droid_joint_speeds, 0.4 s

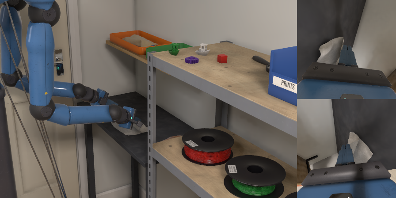R joints -2 -12 92 49 -33 -149, 511 -110 74, 75 44 -50, -43 -26 -87, 1. L joints -19 -14 94 -40 -27 -43, 511 133 73, 86 0 -50, 50 0 86, 2. Torso joints 737. Base. Camera -366 -1725 899, 47 81 -36, 86 -50 0

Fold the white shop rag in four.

[-0.08, -0.11, -0.09, 0.19, 0.19, -0.21, 1.00, -0.03, -0.10, -0.10, -0.33, 0.12, 0.37, 1.00, 0.000, 0.000, 0.000, 0.000]
